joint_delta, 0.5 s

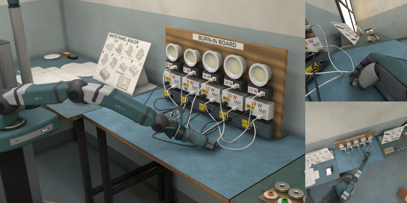R joints -32 73 44 -2 69, 788 498 11, 24 81 -53, 96 -28 0, 5, tips 16 32 123, 16 62 124, 6 44 72. Torso joints 473. Base. Camera 1656 -695 802, -66 65 -38, 72 70 -5

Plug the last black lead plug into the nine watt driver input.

R502479544476499513t498490502i498507502m500500503 B500500500
